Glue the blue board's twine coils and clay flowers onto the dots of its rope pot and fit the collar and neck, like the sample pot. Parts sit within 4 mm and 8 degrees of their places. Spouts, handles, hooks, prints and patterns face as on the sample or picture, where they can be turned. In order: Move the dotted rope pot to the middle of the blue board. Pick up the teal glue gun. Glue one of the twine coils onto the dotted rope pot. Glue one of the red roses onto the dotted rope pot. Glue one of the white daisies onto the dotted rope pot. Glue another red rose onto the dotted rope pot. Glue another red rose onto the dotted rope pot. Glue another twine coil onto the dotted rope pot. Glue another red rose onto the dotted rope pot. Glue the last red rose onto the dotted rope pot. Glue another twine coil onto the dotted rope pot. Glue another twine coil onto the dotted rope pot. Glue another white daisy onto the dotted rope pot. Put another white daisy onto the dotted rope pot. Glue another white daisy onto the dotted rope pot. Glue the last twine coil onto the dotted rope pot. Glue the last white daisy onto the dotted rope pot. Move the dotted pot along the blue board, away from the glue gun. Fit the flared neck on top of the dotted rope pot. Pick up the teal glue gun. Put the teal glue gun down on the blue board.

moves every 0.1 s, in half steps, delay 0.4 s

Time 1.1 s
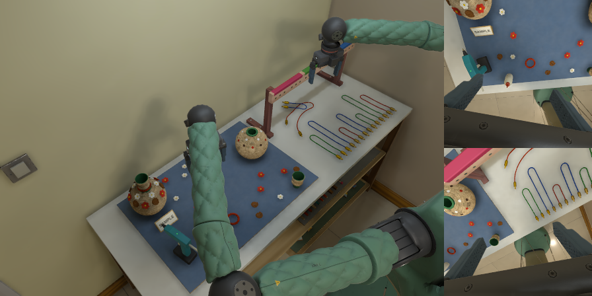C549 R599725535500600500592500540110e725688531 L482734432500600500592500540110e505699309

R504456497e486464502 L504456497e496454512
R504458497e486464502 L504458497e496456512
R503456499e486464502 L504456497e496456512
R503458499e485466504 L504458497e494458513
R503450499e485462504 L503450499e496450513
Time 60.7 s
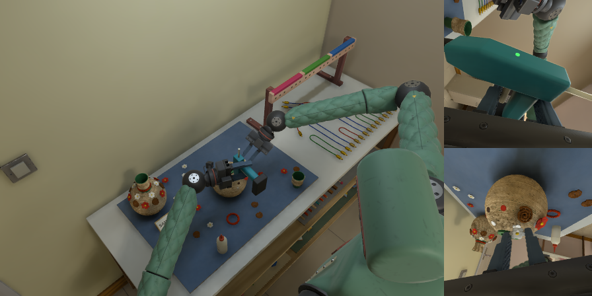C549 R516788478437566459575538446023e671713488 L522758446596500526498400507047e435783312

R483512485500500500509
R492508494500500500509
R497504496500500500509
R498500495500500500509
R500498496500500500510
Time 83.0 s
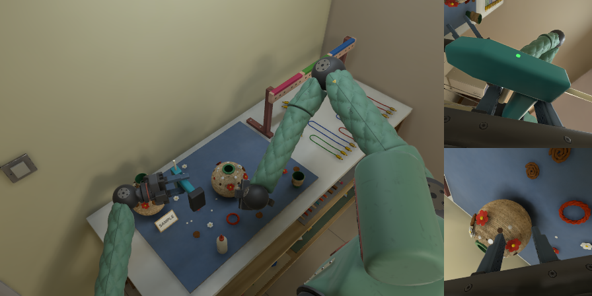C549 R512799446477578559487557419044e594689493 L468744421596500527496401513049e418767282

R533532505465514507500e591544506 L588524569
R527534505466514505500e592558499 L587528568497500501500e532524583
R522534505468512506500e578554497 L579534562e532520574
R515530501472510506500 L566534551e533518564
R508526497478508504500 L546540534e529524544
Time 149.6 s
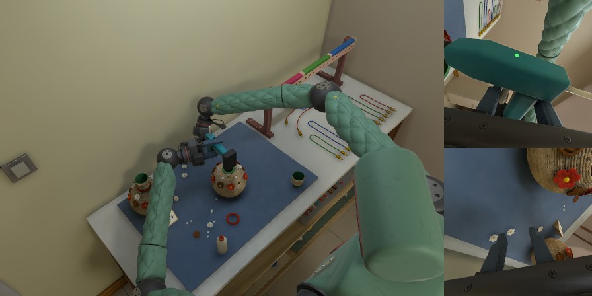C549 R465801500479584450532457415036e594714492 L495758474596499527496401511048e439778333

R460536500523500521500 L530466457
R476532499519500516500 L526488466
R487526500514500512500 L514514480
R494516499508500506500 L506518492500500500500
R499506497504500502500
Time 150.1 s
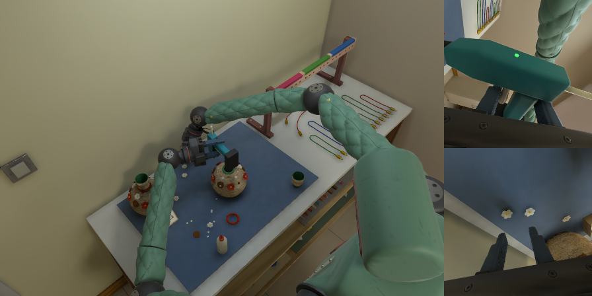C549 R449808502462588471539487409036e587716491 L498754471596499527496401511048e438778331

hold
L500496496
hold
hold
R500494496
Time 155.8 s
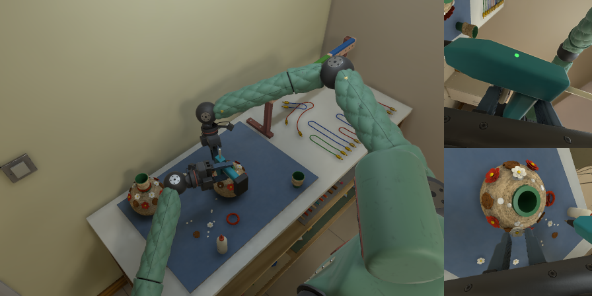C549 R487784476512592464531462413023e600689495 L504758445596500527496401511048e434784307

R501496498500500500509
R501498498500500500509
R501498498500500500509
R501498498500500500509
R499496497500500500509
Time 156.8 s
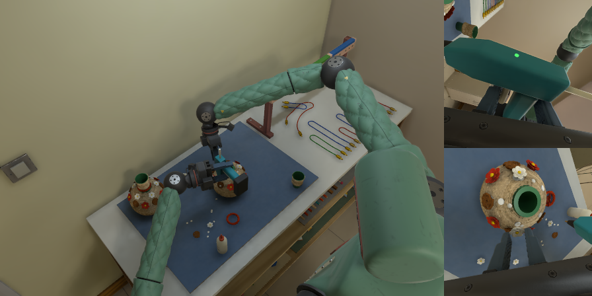C549 R487784476512592464532462413023e600689495 L505758445596500527496401511048e434784307

R501498498501500498509
R501496498500500500509
R502496496500500500509
R500500496502500501509
R492518485502500501509
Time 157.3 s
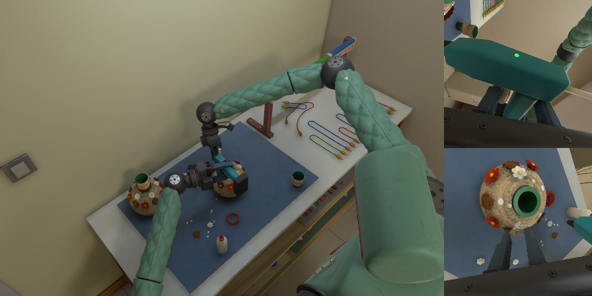C549 R487785476512592464532462413023e600689495 L505758445596500527496401511048e434784307

R488536476500500500509e465526494
R493536479500500500509
R502522487500500500509
R507510495500502500509
R508504497500500500509
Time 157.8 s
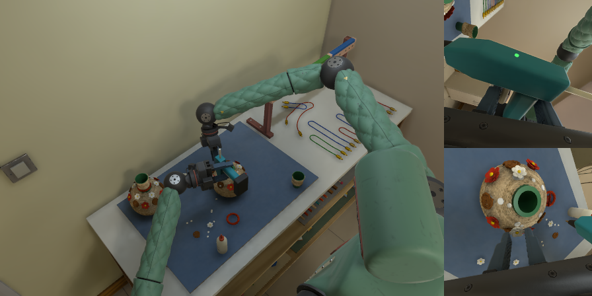C549 R486786475512593464532462413023e599690494 L505758445596500527496401511048e434784307

R505500498502500501509
R504498497500500500510
R502496496500500500507
hold
hold
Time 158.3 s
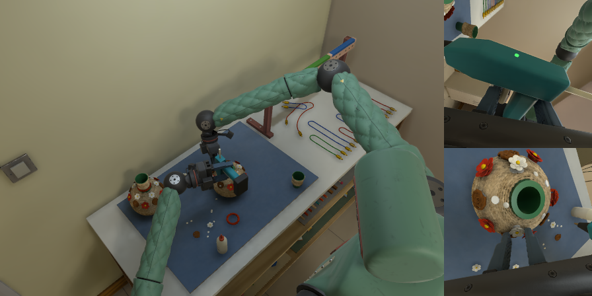C549 R486792473512592464531462413023e598693494 L505758445596500527496401511048e434784307

R499496497
R498494499
R496490500
R491484500
R487480500
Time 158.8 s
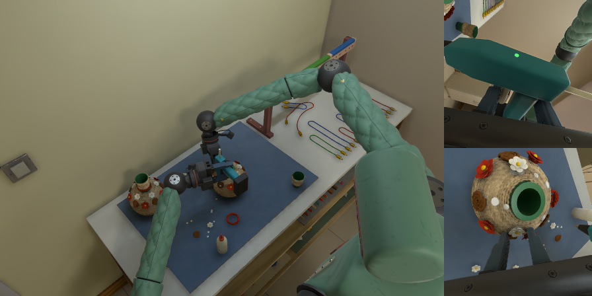C549 R486792473512592464531462413030e598693494 L504758445596500527496401511048e434784307

R482478500500498504500
R478482500500496509500
R462488499498492517500
R449500495496488525500
R438518489495484531500
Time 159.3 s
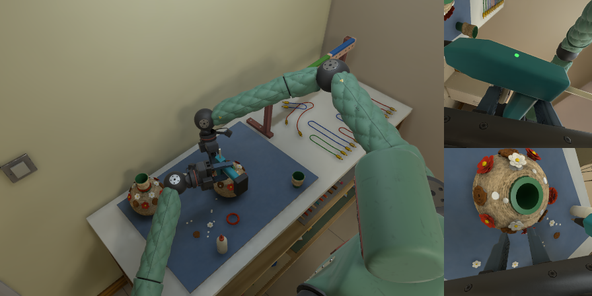C549 R484790473512592464532462413030e597692494 L505758445596500527496401511048e434784307

R436532486495482533506e470558492
R432542484495482536500e467568490
R433544482495482538500e468574488
R438548480495482538500
R439550478495482538500 L503494499
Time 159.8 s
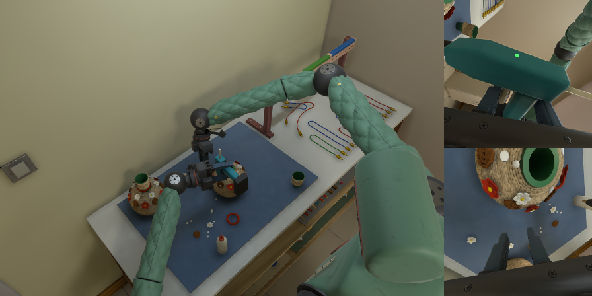C549 R472791472498592462547467418030e595696494 L505758445596500527496401511048e434784307

R444554478495482536500 L504488506
R445554475495482538500 L504476518
R451550473494484535500 L505464534
R460546473495486531500 L510464543
R470536476496488525500 L509486536
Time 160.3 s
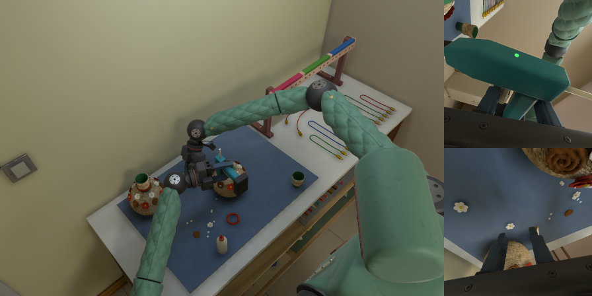C549 R457802469478587456566480428036e590712492 L504758445596500527496401511048e434784307

R480526481498492517500 L504512518
R492510489500496509500 L502516501
R497502492
hold
L501496498
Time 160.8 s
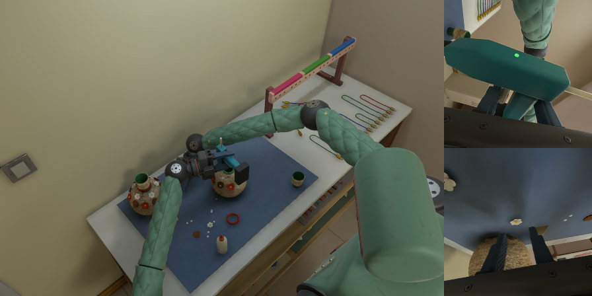C549 R445815462461575447579498439036e587732487 L506753454596500527496401511048e435781316

hold
hold
R500498500 L502496501
hold
hold
hold
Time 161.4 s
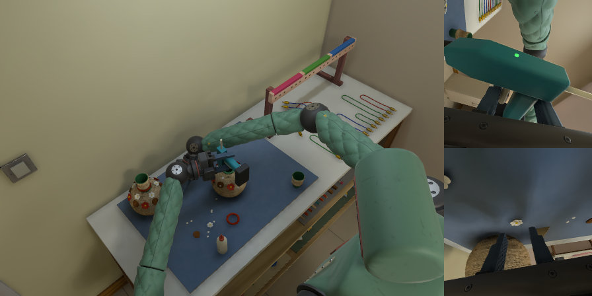C549 R444817461460574447580500440036e587735486 L506755454596500527496401511048e436783317

R488518483 L502522496
R479538470500500500497 L501546498e513516502
R479540467 L501548498
R487522482 L499526497
R494506490500500500497 L502510496
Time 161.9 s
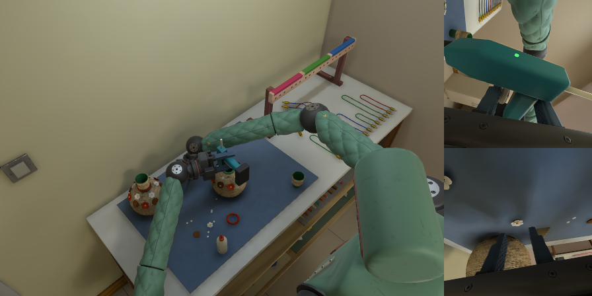C549 R444817461460574447580500440036e587735486 L506755454596500527496401511048e436782317

hold
hold
R503496499500500500497 L501496498500500500495
hold
R501498498500500500497
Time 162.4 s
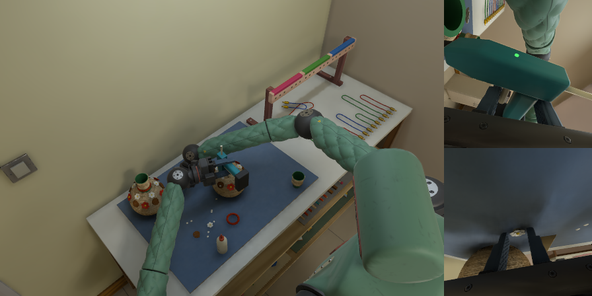C549 R440824456460574446580500440030e582740483 L506764454596499527496401511048e438785315

hold
R501496498502500501497
hold
hold
R503494499500502500496e487504494 L503498499500500500503
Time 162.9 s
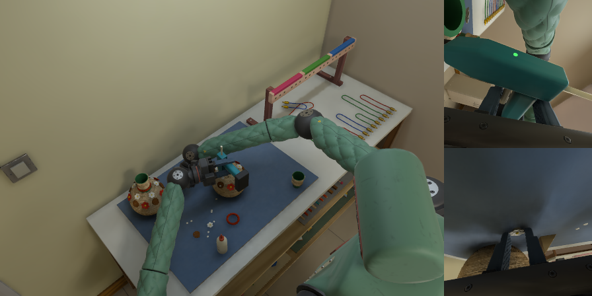C549 R440824456460574446580500440024e582740483 L506764454596499527496401511045e438785315

R504492502500502500509e489502495
R504492502500500500500
L502496496
hold
R501496498500500500509
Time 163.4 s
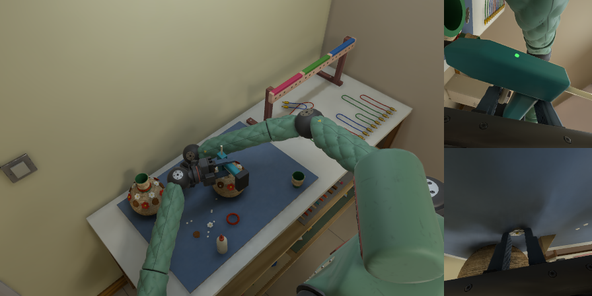C549 R440824456460574447580500440023e582739483 L506764454596499527496401511048e438785315

R501496498500500500509
R501496498500500500509
R501496498500500500509
R501496498500500500509
R501496498500500500509
R501496498500500500509
R501496498500500500509
R502496496500500500509
R502496496502500501509 L501494498
R501496498502500501509
R501496498500500500509
R501496498500500500509
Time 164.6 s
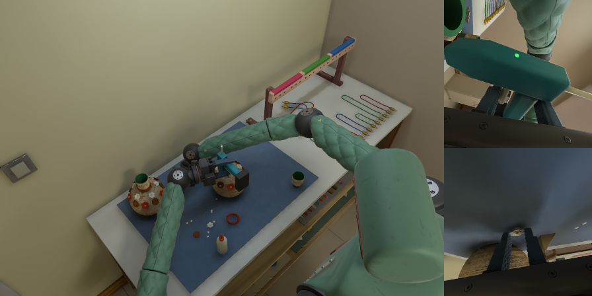C549 R440823457460574446580500440023e582739483 L506764454596499527496401511048e438786315

R501496498500500500509
R504490504500500500509 L503490495
R513480511500500500509 L504476488
R521462520503500499509 L506460474
R533446528506500496509 L512450454
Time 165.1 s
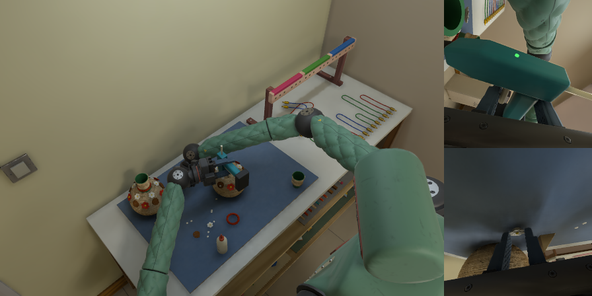C549 R440823457460574446580500440023e582739483 L506764454596500527496401511048e438785315

R548434529511498492509 L518448433
R566428520518496487509 L521452414e476492445
R578424510524496483509 L522456403e475490434
R584424502527496482509 L523458400
R585428496526496479509e529402519 L523462404
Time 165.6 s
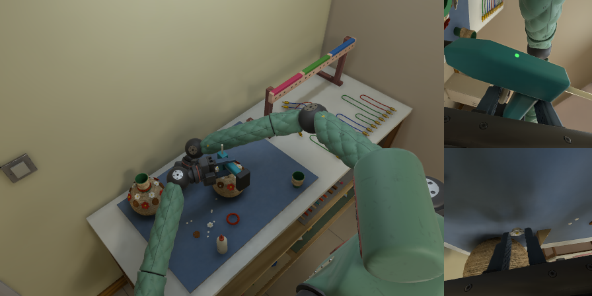C549 R444817461460576448580500440023e586734486 L507758450596500528496401511048e436784312

R589430493526496479509 L521468410
R587432492526496479509 L517472426
R589436493525496481509 L514478445
R589438491525496481509 L511486465
R586448489522496482509 L504494484
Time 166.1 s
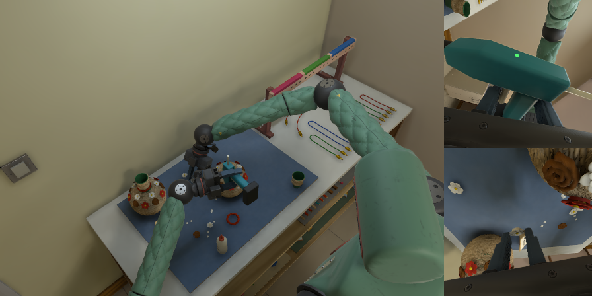C549 R463799463472589463582501442023e598710494 L513747426596500528496401511048e429781294

R575464488520496483509e516448499 L503496495
R555488489515496488509
R536500491512498490509
R517504493505500494509
R504500496501500498509
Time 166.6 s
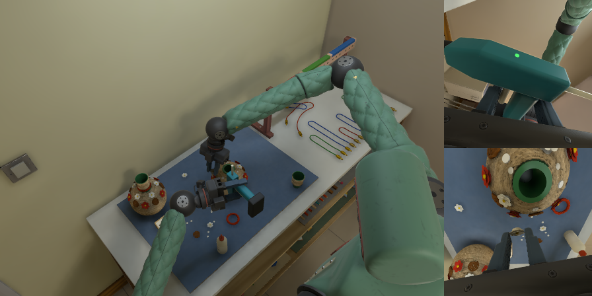C549 R483785462486597482583501445023e609689496 L515743414596500528496401511048e428780284

R502498496500500500509
R501496498500500500509
R501496498500500500509
R501496498500500500509
R501498498502500501509
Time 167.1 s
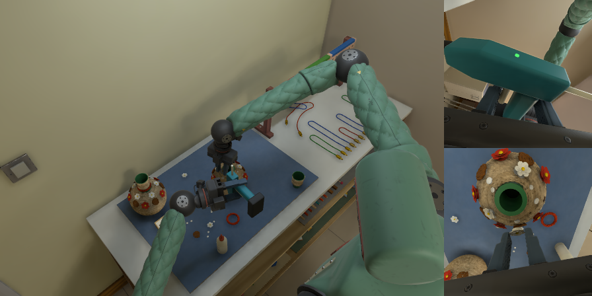C549 R493783460495600491584500446023e611684496 L515743414596499527496401511048e428780284

R501498498502500501509
R502498496500500500509
R500500496500500500509
R494524486500500500509
R489548477500500500509
R493548483500500500509
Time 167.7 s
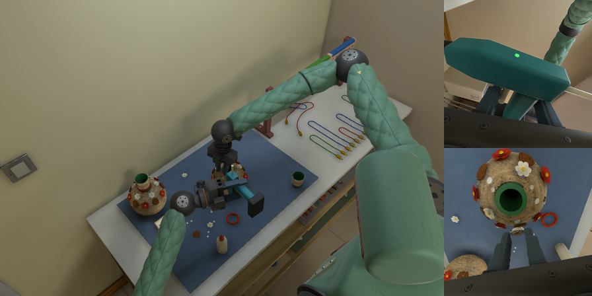C549 R493783460495600492584500446023e611683496 L515743414596499527496401511048e428780284

R501526498499500502509
R506510505499500502509
R506504505500500500509
R505500503502500501509
R503498499500500500510
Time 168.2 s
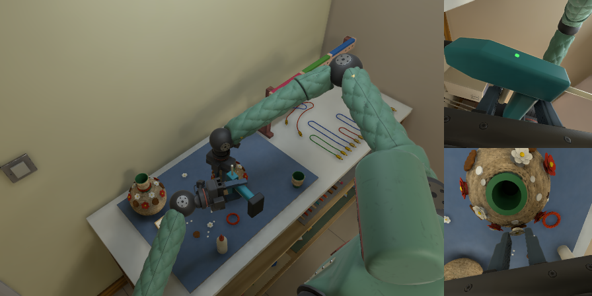C549 R491791457495600492584500446023e607688496 L515743414596499527496401511048e428780284

R501498498500500500507
hold
hold
R501496498
R501492498
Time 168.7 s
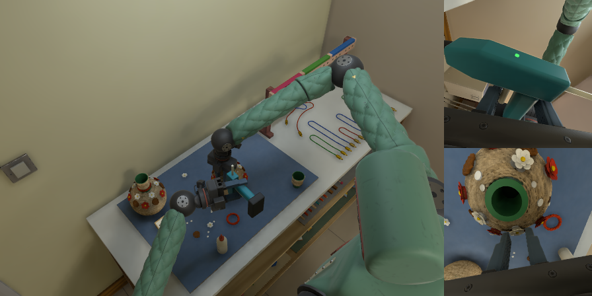C549 R492792458494599491584500446033e608689496 L516743414596500527496401511048e428780284

R498490495
R496484489
R494480486 L502496496
R494478486499502502500e487494498 L502496487
R493482483497506505500 L504498475
R488484474496514509500 L504498457
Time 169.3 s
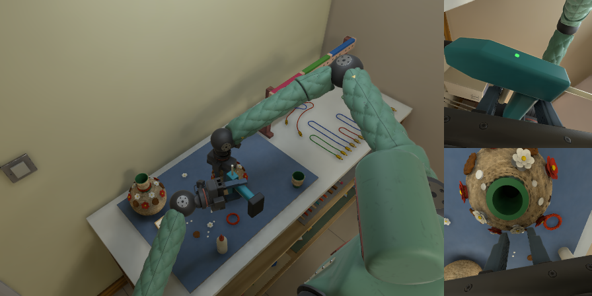C549 R492792458494599491584500446030e607689496 L515743414596499527496401511048e428780284

R487490464492520512500 L505498445498500499500
R484498456490524515500 L505496449e495492457
R483508453488526519506 L505496462
R482518451487528521500 L503496481
R483526453488528519500e499542502
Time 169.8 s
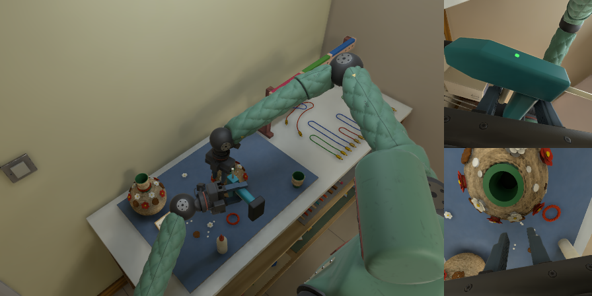C549 R489788454491599490582502442030e607687496 L516743409596499527496401511048e427780279

R485528454488528519500e493540501
R485528454488528519500 L503498499
R487528455487528521500
R488532456487528521500
R489536459488528519500
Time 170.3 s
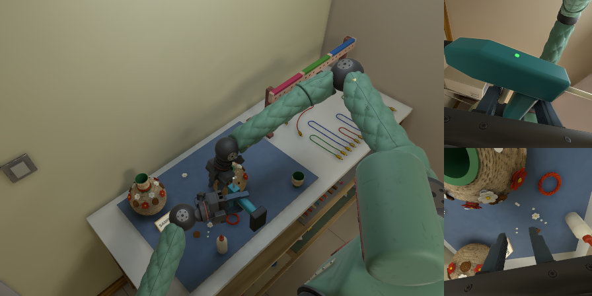C549 R485791442473595485565507425036e609694496 L516743401596499528496401512048e426778271

R488538461488528519500
R488540462488528519500e509588491
R490542466488526519500e513594487
R493540474488526519500e520596483
R496538482489524517500e523592480
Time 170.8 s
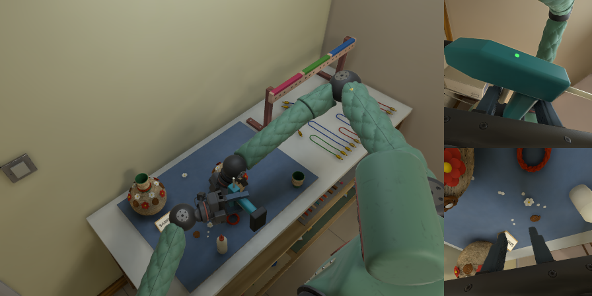C549 R481799431454587484543507410036e611708496 L516743401596499527496401512048e427779271

R499532488491518513500
R501524494496512509500
R501512498497508505500
R501502498
hold
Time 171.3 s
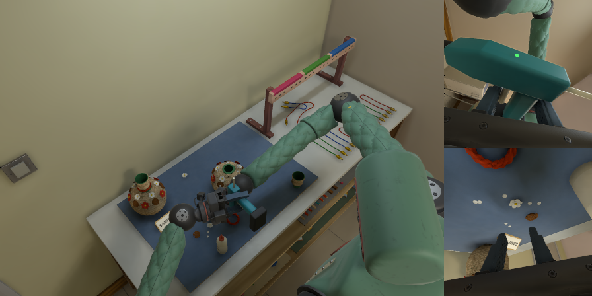C549 R478810424438577489520502402036e616731492 L516743401596499527496401512048e427778271

hold
hold
hold
hold
hold
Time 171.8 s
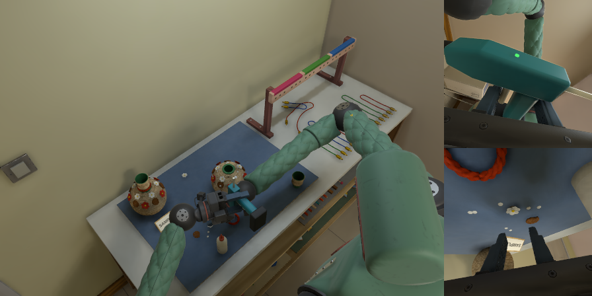C549 R478814424434574491514500401036e619739490 L516743401596499527496401512048e427778271

L503498499
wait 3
R501528498
R501554498500500500497e491528491
R503554499
R502530501
R503510499502500501497
R503502499
R503498499500500500500
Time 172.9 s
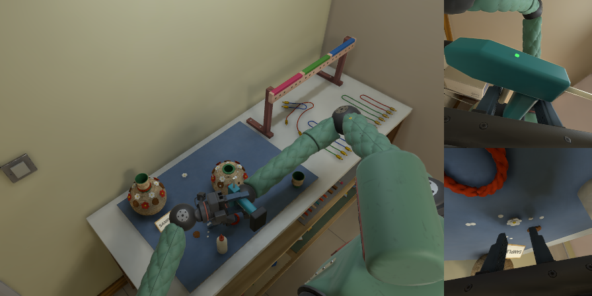C549 R478821423434574490514500401033e618742489 L516743401596499527496401512048e427779271

R501498498500500500497
hold
R501498498500500500497
L503496499
R503498499500500500497
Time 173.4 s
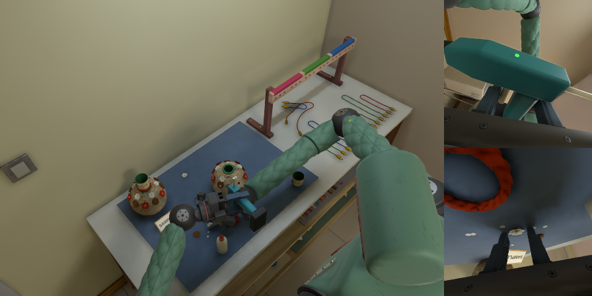C549 R478824424434574491514500401027e618745488 L516743401596499527496401512048e427779271

hold
R503494499
R504482500499498502500
R511464501497496501500 L502496501
R528446507494488504496e521438521 L500488518
R546434512490480506509e539410529 L501482538
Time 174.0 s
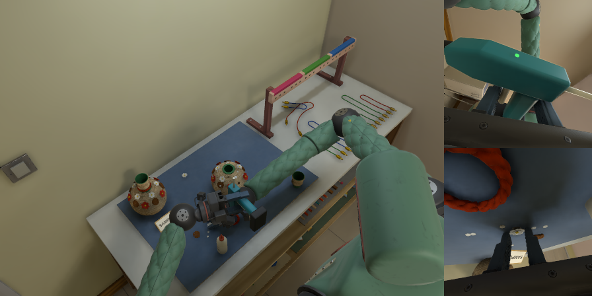C549 R478824424434574491514500401023e618745488 L516743402596499527496401512048e427779271

R566430520485474508500e556386530 L499488564
R576432522485472508500e569392523 L498500580
R571440524486474506509e562406515 L497506577
R559454521488478505509e546420510 L500508563
R547464517491482504509e528428507 L497508550
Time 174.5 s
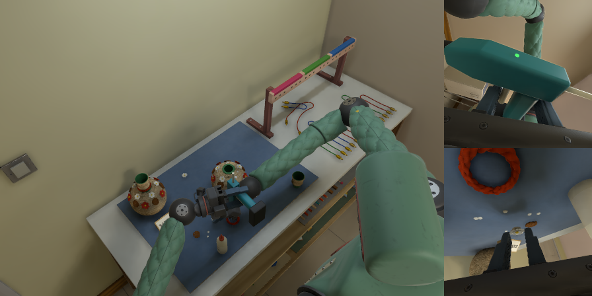C549 R484813425433571481524496403023e624734492 L516741407596499527496401512048e426778276

R546466516493484505509e533450501 L496508547
R547466517491484504509e560494492 L495510551
R555466521491482504509 L496512556
R558466522490482506509 L497512559
R567464531487478507509 L496516570
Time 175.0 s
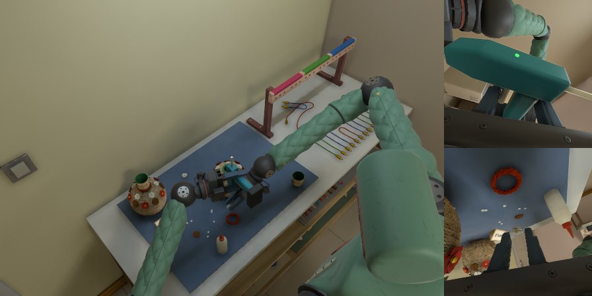C549 R500801432435565460543488410023e641713495 L515744424596499527496401512048e428781292

R580462542485472508509 L495520585
R588462551484470510509 L494524593e528500588
R593462556484468510509 L492526597e529496589
R592468562484468510509 L490530596e534496589
R588476565482468509509 L492534592e538498589
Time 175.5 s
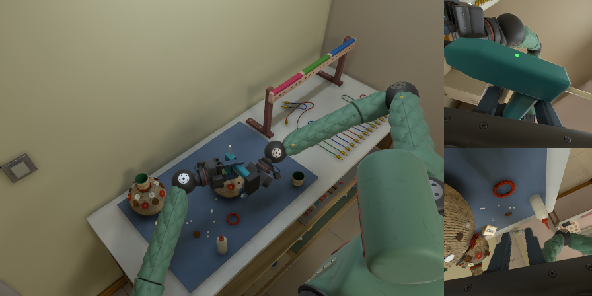C549 R515793440440557444558483420023e662716490 L514748441596499527496401512048e432782306

R587486568483468507509 L494536580
R583492571485468508509e503502499 L495536563
R583498575485468508509 L497532541
R579504578485468508509 L499524520
R571510576485470508509 L497512505
